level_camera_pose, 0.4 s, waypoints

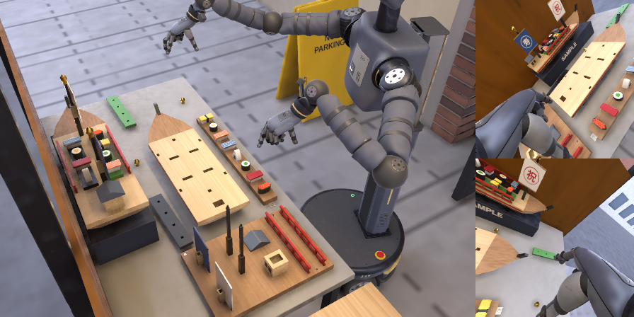R -239 884 1639, -1 100 0, -99 -1 -14, 96, tips 15 -12 123, 24 105 125, 6 106 125, -10 40 67, -21 39 60. L 114 932 1104, -1 100 0, 99 1 14, 72, tips 15 12 123, 15 -105 124, 7 -44 74, -10 -40 67, -21 -39 59. Base. Camera 1205, -1 67 74, 100 1 0
R440721660499600500401499486096t500500500i500500500m500500500r500500500l500500500 L529733526499600500599501514072t500500500i500500500m500500500r500500500l500500500 B500500500

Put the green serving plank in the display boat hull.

R439722660500600500401500486096i500501500 L527733526500600500599500514072i500500501r500500499 B583498474
